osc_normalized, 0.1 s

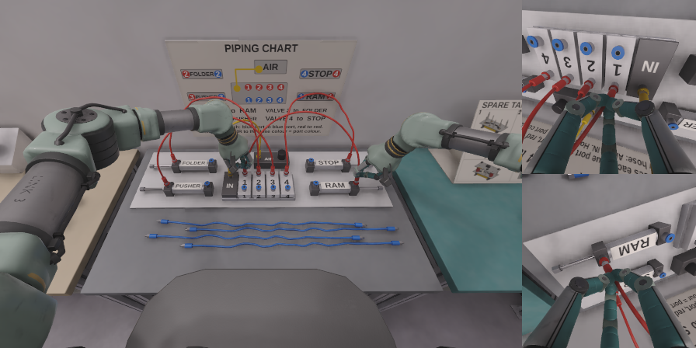R 568 -334 108, 21 20 -96, 67 68 29, 0, tips 0 2 144, 8 8 148, -8 8 148. L 613 60 105, 16 -23 -96, -56 78 -28, 0, tips 0 3 142, 8 -3 147, -6 -4 147. Base. Head 0 50. Camera 97 0 672, 64 0 -77, 0 -100 0

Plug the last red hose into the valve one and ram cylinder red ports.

[0.002, -0.001, 0.019, 0.000, 0.000, 0.000, 0.89, 0.000, 0.006, 0.001, -0.006, -0.006, -0.005, 0.006, -0.007, -0.006, 0.003, 0.000, 0.031, 0.000, 0.000, 0.000, 0.48, 0.000, -0.007, -0.007, 0.000, 0.000, -0.006, 0.007, 0.000, -0.012, 0.000, 0.000, 0.000, 0.000, 0.000]
